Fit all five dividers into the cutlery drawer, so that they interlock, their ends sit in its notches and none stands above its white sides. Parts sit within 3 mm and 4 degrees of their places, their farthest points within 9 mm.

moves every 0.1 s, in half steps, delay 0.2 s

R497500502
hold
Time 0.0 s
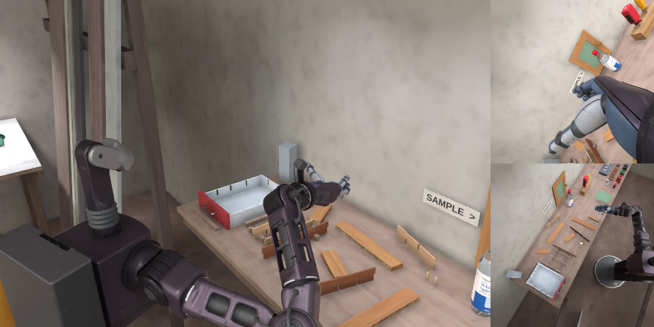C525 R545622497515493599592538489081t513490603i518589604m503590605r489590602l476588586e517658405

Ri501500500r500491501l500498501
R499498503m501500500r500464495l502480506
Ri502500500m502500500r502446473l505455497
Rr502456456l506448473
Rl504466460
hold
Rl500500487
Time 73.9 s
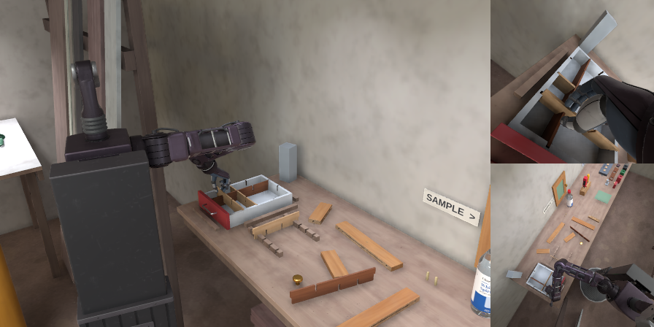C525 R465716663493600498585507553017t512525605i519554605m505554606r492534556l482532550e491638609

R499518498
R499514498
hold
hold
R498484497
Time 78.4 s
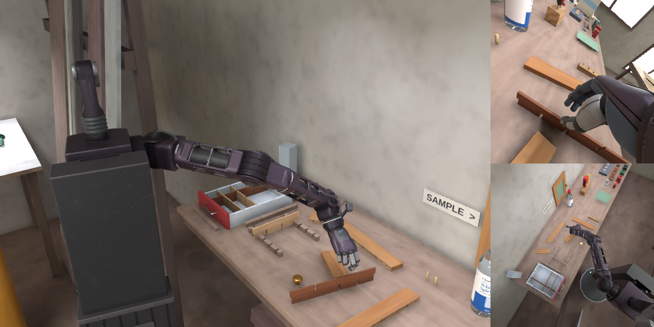C525 R570714530513599504533500406016t512525605i520554605m505553605r492534556l482532550e500634535

hold
hold
R495498503
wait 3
R499514498
R500530496500498500500e498540504
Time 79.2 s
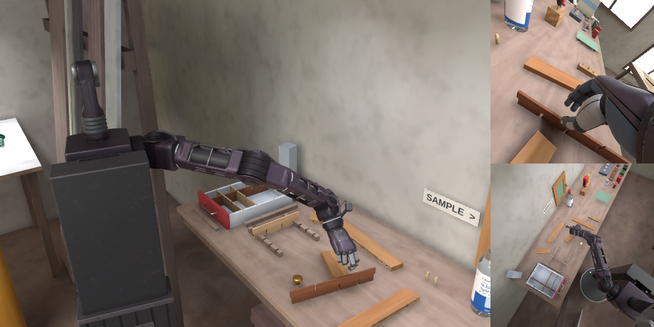C525 R570714531513599504533500406016t512525605i520554605m505553605r492534556l482532550e500634535

R499544498e496560505
R496548498e492562507
R496542500e489554509
R496532500
R496516500
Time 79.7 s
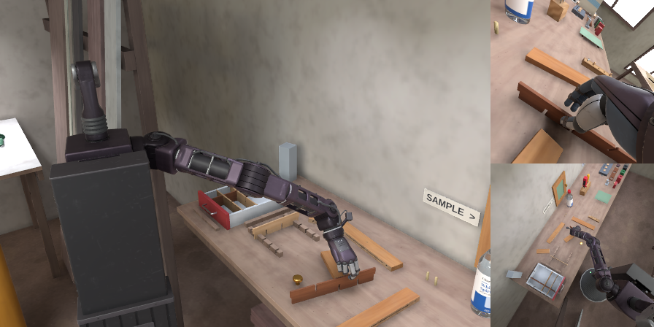C525 R570724530513599504534500406016t512525605i520554605m505553605r492534556l482532550e499643536

hold
R497498502
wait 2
Rt500506500i499495500m500496500
hold
Rt500506500i500495500m500495500
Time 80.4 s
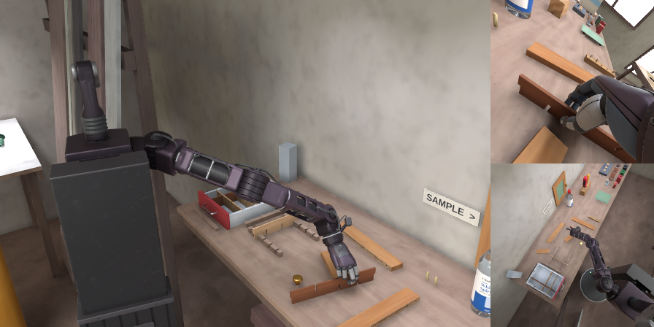C525 R570727530513599504534500406016t512525605i520554605m505553605r492534556l482532550e499649537

Rt500506500i500495500m500495500
Rt500505500i500495500m500495500
Rt500503500i500495500m500495500
Rt501508497i499497499m500497499r500500499
Rt502521491i498492496m499493495r500500498l501501498
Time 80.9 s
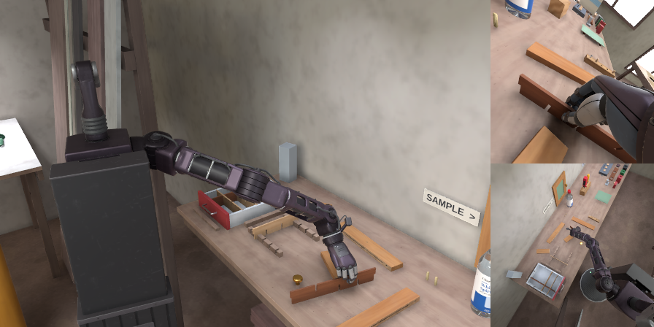C525 R570727530513599504534500406003t512532606i520547606m505547606r492534556l482532550e499649537

Rt504532483i497487493m499488492r500500497
Rt505532482i497485492m499486491
Ri496484492m498485491r500500498l500500498
Ri494486493r500500498
Ri494487494r500500498l500500498
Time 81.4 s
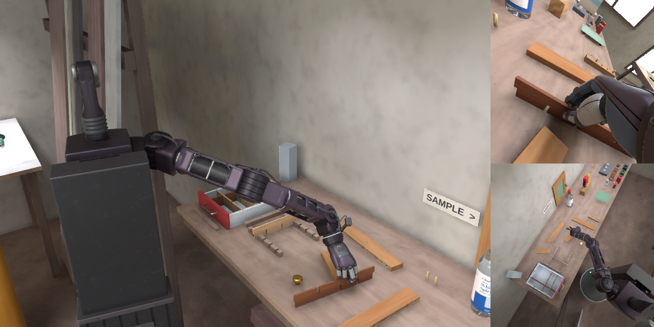C525 R570727530513599504534500406000t512534604i524544605m506547605r492534553l483533548e499649537

Ri498485493r500500498l500500498
hold
Rr499500498l500501498
hold
Rr500498499
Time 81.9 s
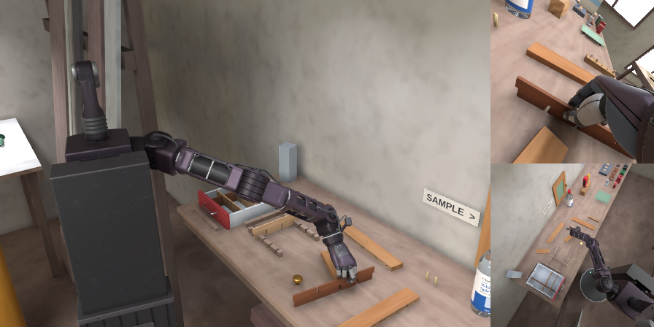C525 R570727530513599504534500406000t512534604i515546605m507546605r492534550l482533545e499649537

Ri502490496m498488494
hold
hold
Ri500488495
Rt504529484m497486492
hold
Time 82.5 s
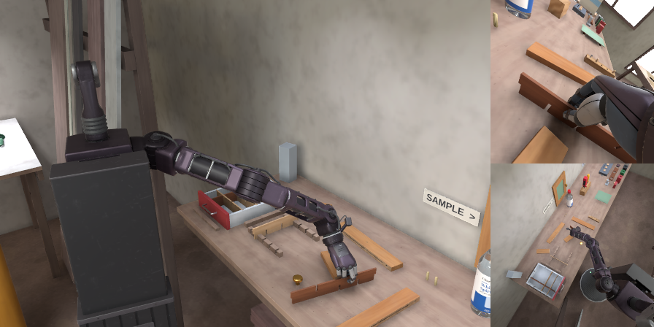C525 R570727530513599504534500406000t513535604i518547605m507547605r492532549l482534544e499649537

hold
hold
hold
R497476502501500502500
R497452502499500503500
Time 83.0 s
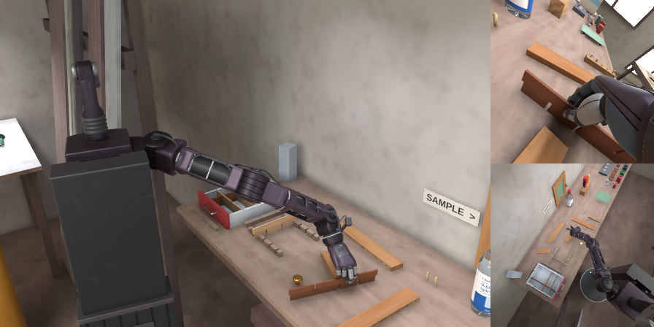C525 R570727530513599504534500406000t514536604i519548606m503547605r492532549l482534544e499649537

R497434499499500503500
R496430500499500503500
R497436502498500504500
R497450502
R498470501499500503500
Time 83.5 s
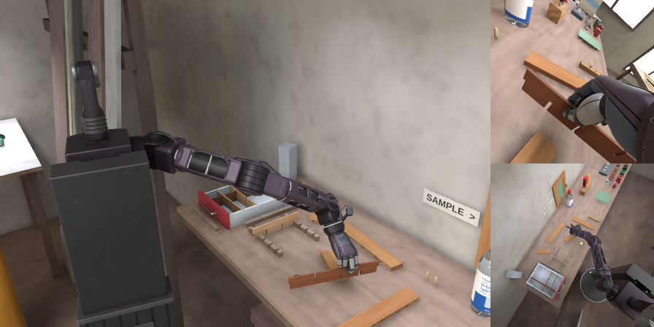C525 R570716530511599504534500406000t514536604i519549606m503547605r492532549l482534544e499639533

hold
hold
hold
R485498522500488500500
R474498543499474498500
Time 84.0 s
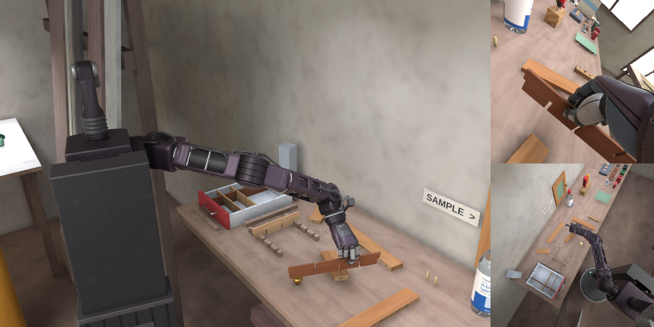C525 R570710530509599504534500406000t514536604i519549606m503547605r492532549l482534544e499635532

R464496555499464498500
R461496557500460500500
R460496560500458500500
R461496561500458500500
R461496561500458500500e499464503
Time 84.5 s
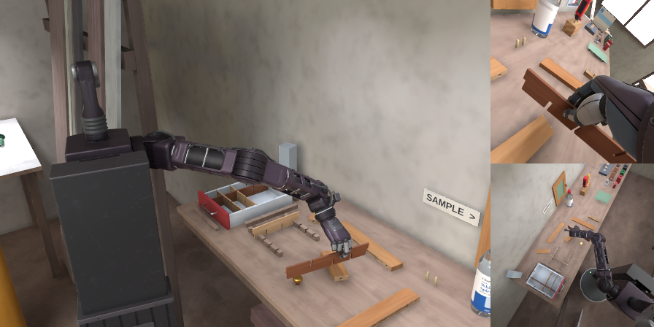C525 R565709539509599505554499416000t514536604i519549606m503547605r492532549l482534544e497629528

R459496560500460500500e508452523
R458498559500460500500e508452526
R458498559500460500500e505466520
R460496555500460500500e504472519
R458496556500458500500e504474519
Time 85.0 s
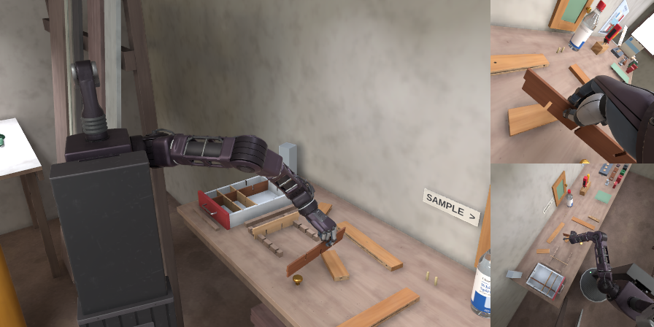C525 R556709555507599507580498440000t514536604i519549606m503547605r492532549l482534544e498620530

R458496556500458500500
R457498554502460499500
R459496553501460497500
R459496553501460497500
R457496554500458500500
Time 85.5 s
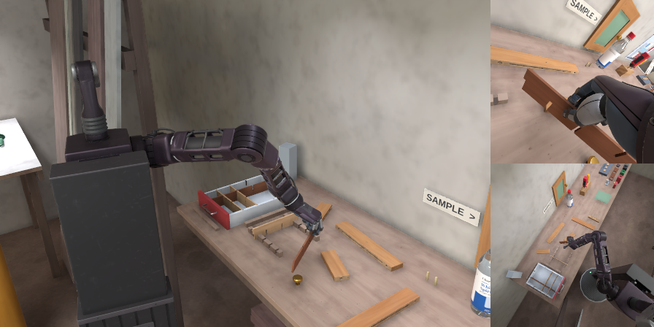C525 R546708569505599510596498473000t514536604i519549606m503547605r492532549l482534544e498615532

R459498553500460500500
R459498553500458500500
R459498553502458499500
R458496552502460499500
R457496550500460500500
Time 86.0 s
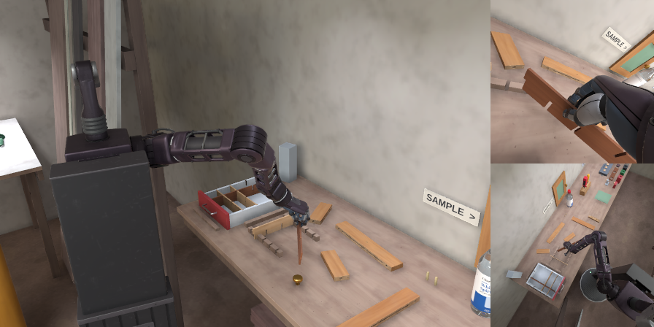C525 R536708582502599511600497508000t514536604i519549606m503547605r492532549l482534544e498615532

R457498550499460498500
R457498550502458499500
R460496551502458499500
R463496544500462500500
R473498529500476500500
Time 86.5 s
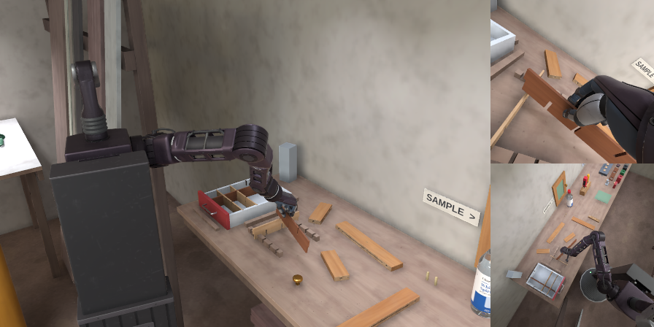C525 R526708595499599512590496543000t514536604i519549606m503547605r492532549l482534544e499615534

hold
hold
R500498500500500500500
R498498501
hold
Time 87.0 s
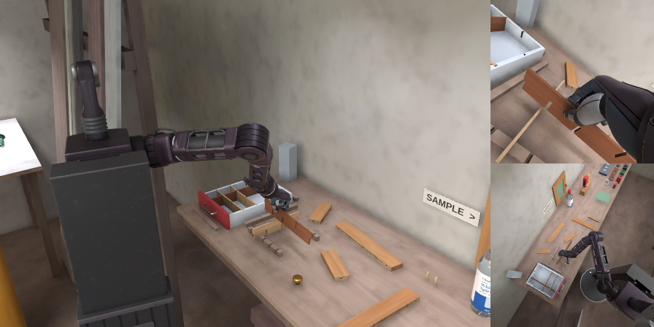C525 R521707601497599512581496559000t514536604i519549606m503547605r492532549l482534544e500615537

R490500510500492500500
R476498527502476499500
R465498543501464497500
R461496548501460497500
R459496549500458500500
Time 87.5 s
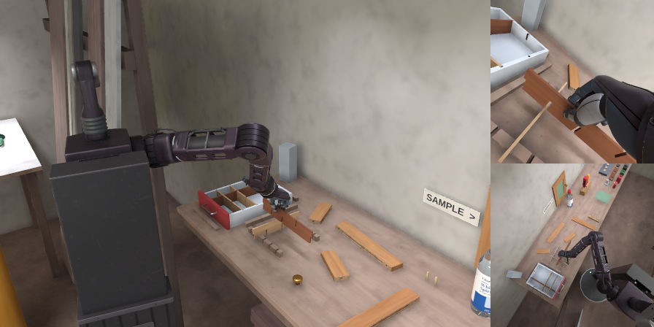C525 R519707603496599512577496564000t514536604i519549606m503547605r492532549l482534544e500615537

R461496545500458500500
R462498547500458500500
R464498546502460499500
R464498546502460499500
R463496544502460499500
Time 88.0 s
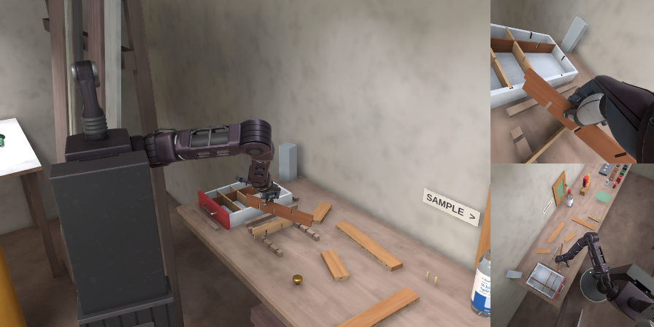C525 R510707615493599510549495587000t514536604i519549606m503547605r492532549l482534544e502615545

R463496544500458500500
R464498546501458502500
R466498545501460502500
R467498544502460499500
R467496544502460499500
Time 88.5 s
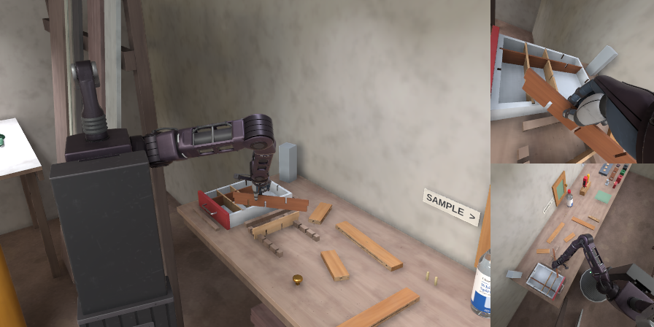C525 R502706626489599508515494599000t514536604i519549606m503547605r492532549l482534544e504615556

R467496544502460499500
R468496546502460499500
R468498546501458502500
R468498546501458502500
R470498545500460500500e497528548
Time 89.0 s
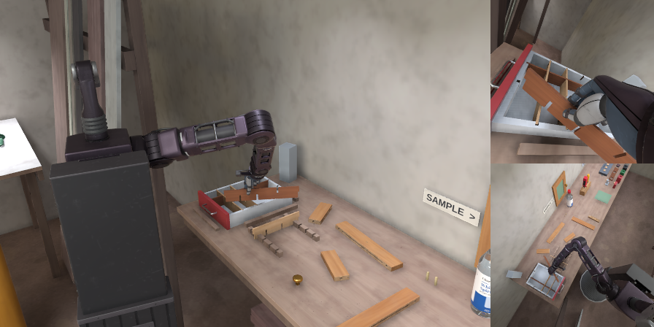C525 R494706637487599505480493598000t514536604i519549606m503547605r492532549l482534544e505616568

R472498544502460499500e496528541
R472502544502462499500e494532545
R477514536503468501500
R482528524500478500500
R489528513500488500500
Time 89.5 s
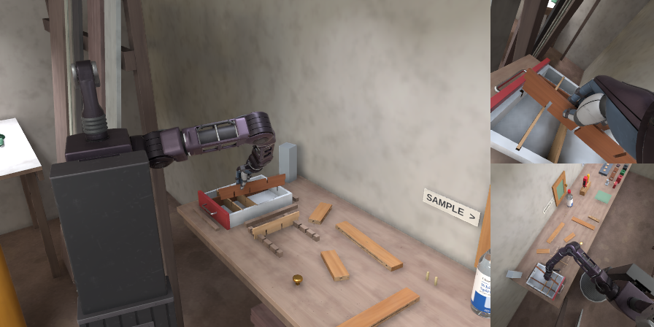C525 R488706649486599500446492584000t514536604i519549606m503547605r492532549l482534544e504622580

hold
hold
hold
hold
hold
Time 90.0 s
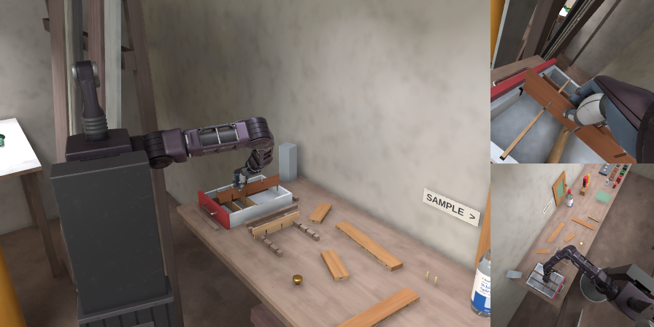C525 R485711652485599499438492578000t514536604i519549606m503547605r492532549l482534544e503627586

hold
R499500498
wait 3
R497504499502498499500
R496508500503494501500
R496508500503496501500
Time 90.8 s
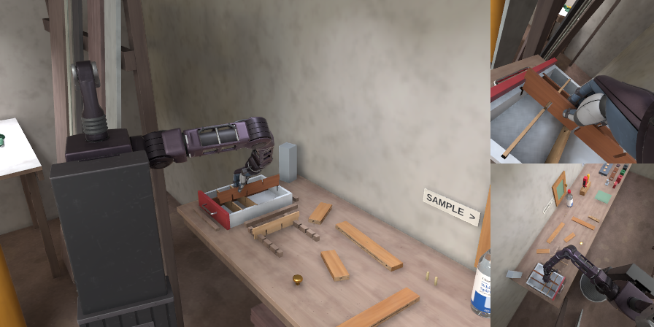C525 R486711652486599499438492578000t514536604i519549606m503547605r492532549l482534544e503627586

R498508501
R497506499
R497506499
R497506499
R498506501
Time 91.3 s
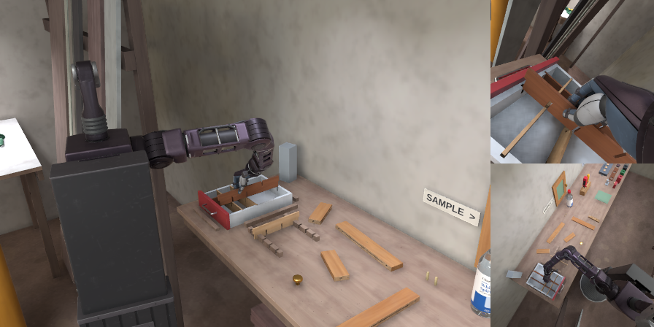C525 R485713652485599500436490576000t514536604i519549606m503547605r492532549l482534544e502628587

R498508501
R497512502
hold
hold
hold
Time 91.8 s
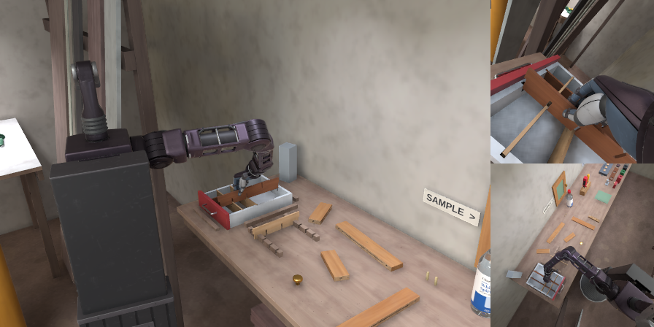C525 R485715652485599500436490576000t515536604i519549606m503547605r492532549l482534544e502630588

hold
R497504499500498500500
R498510501501496502500
R498514501
R498512501
hold
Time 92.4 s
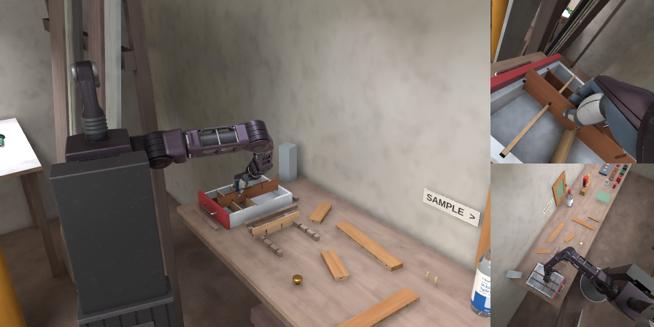C525 R485717652485599500435490576000t515536604i519549606m503547605r492532549l482534544e502631589

hold
hold
hold
R497500499501498502500
hold
R498502501
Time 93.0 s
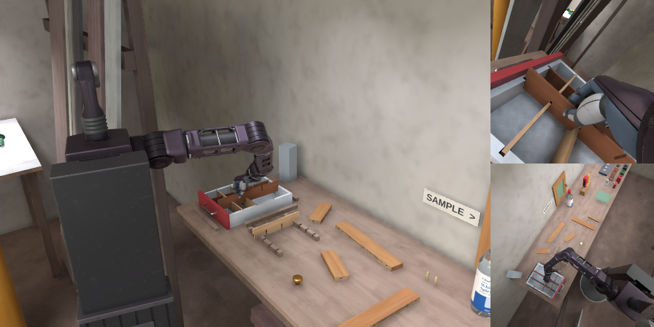C525 R485719653484599500435490575000t515537604i519549606m503547605r492532549l482534544e501632590

R497504499
R497506499503500501500
R498508497505500501500
R498508497508500502500
hold
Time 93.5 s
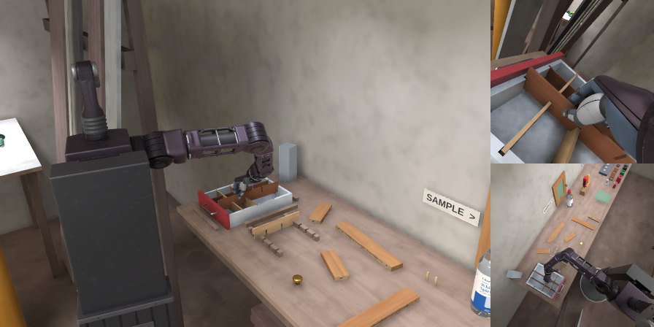C525 R485720653483599502434488575000t515537604i519549606m503547605r492532549l482534544e501633590

hold
hold
R499508498504500502500
R499516498507498505500
R499520498507498505500
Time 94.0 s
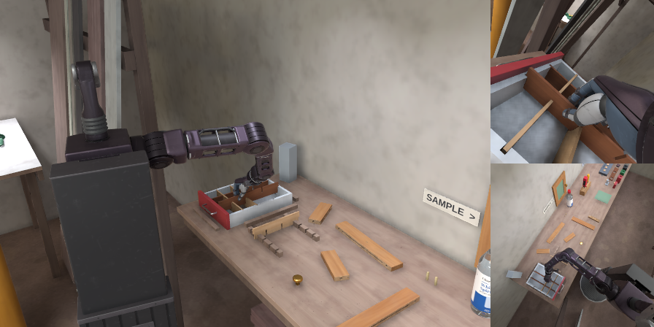C525 R485721652482598505435484574000t515537604i519549606m503547605r492532549l482534544e501633591

R500520500
R499516498
R497510499
hold
hold
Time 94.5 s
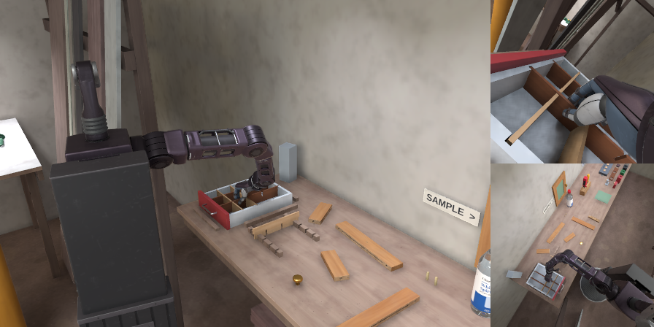C525 R485725652479597508434480573000t515537604i519549606m503547605r492532549l482534544e500637593

Rt501521489i499489496m501490494
Rt500508497i500496499m500496498
Rt500499500i500501500m500501500
Rt500497500i499503500m500503500
R497502499t500495500i500505500m500505500
Rt499490500i500505499m500507500r500501503l500500502
Rt498491500i500502499m502504500r500500503l500499503
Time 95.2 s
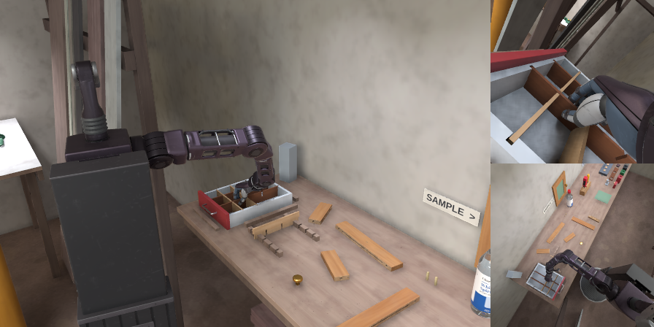C525 R485726652479597508434480573004t515534604i519552606m503549605r492532549l482534544e500637593

Ri500499499r500501505
R498494501
R498472501m501499500r500502503l500499503
R499448498t499500501r500501501l500500501
R506426487500502496500r500501501l500500503
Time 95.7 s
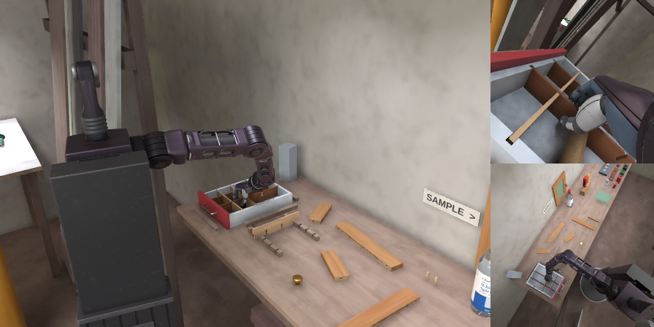C525 R485725652479597508434480573017t513525604i519554605m504554605r492533554l482533547e500637593

R516418472502504492500
R535442448505508485500
R551476427505510481500e514454432
R560500415505512476500
R562508414504512475500
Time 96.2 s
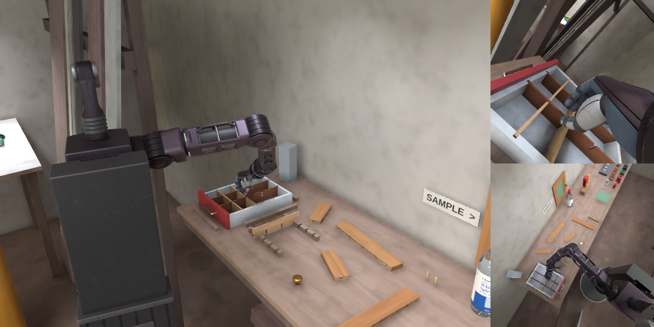C525 R491710645487599511436483575016t512525605i519554605m505553605r492534555l482533550e504624582

R561510412504512475500
R560510415504512475500
R560510415504512475500
R556510420502510476500
R547508434502508478500
